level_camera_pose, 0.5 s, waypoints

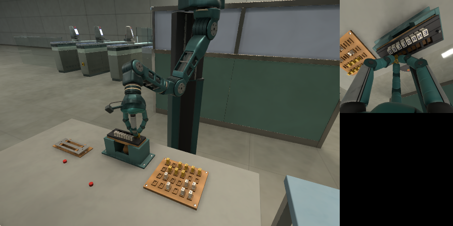R -132 360 578, 0 100 0, -9 0 100, 10, tips 0 -13 153, 11 6 153, -11 6 152. Base. Camera 486, 1 43 90, 100 -2 0
R467590394500600500491500600010t500500500i500500500m500500500 B500500500

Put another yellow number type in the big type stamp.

R467590394500600500491500600017t500496500i502501499m497501500
